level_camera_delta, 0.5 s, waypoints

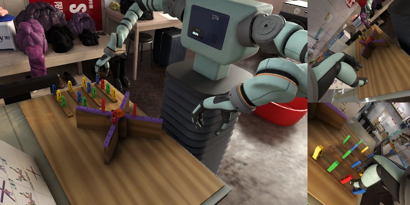R -224 597 1117, 1 100 -1, -79 0 -62, 15, tips 13 20 105, 13 58 106, 6 36 63. L 174 362 448, 0 100 1, 85 1 -53, 31, tips 12 -18 104, 18 -61 105, 4 -62 105. Base. Camera 703, 5 55 83, 100 -9 0

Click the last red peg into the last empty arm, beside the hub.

R500521499501500500499t500500500i500500500m500500500 L500500499t500500500i500501500m500500500 B500500500
